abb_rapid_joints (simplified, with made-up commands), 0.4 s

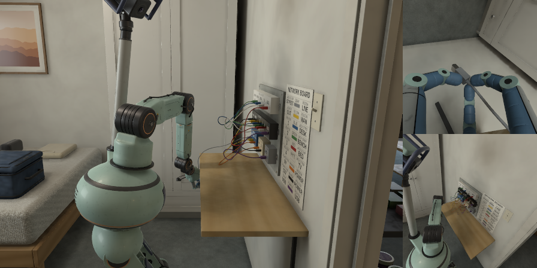R joints -50 76 93 10 -42 -16, 378 499 650, 52 53 -67, 39 56 73, 12, tips 0 -22 133, 9 4 138, -9 4 138. Torso joints 285. Base. Camera -119 -1138 1344, 29 93 -23, 96 -30 1
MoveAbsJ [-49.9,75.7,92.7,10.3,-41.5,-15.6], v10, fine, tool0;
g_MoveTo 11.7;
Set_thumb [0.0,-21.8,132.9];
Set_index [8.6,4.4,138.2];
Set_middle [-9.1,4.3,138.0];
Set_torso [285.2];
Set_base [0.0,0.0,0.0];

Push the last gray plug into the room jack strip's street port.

g_MoveTo 0.0;
Set_thumb [0.0,-21.7,133.6];
Set_index [1.0,3.0,140.0];
Set_middle [-1.3,3.2,139.0];
